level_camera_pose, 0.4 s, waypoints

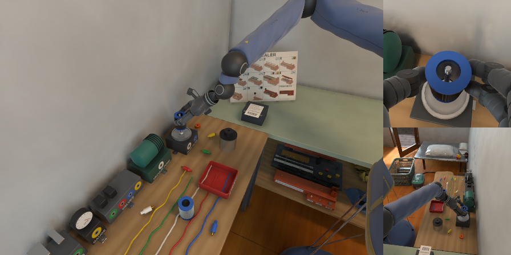R -74 553 729, -69 68 26, 36 1 93, 47, tips 0 -35 176, 15 34 177, -15 35 178. Camera 725, -3 64 76, 100 5 0
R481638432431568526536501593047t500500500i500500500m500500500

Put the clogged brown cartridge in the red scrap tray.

R482616431432568526536501593032t500510498i500491498m500490498
